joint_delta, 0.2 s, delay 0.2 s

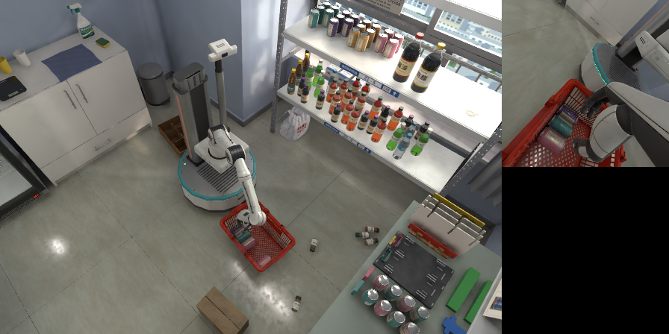R joints 21 59 76 -33 89 139, 554 -233 297, 12 4 -99, -99 7 -11, 60, tips 21 26 176, 34 107 178, 9 107 178, -14 57 94, -30 55 85. Torso joints 96. Base. Camera 1250 -913 2333, -41 43 -81, 72 70 1

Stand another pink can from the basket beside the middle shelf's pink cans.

R509615426492465548501t500500500r500500500l500500500 B500500500
